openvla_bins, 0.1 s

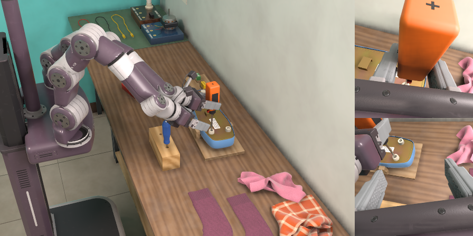R 66 6 1577, 63 22 74, 58 50 -64, 94. L 138 -60 1716, 83 13 54, 40 53 -75, 46. Base. Camera 1206, 1 -80 -60

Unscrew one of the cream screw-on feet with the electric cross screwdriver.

128 128 128 128 128 128 255 128 128 128 128 128 128 99 128 128 128
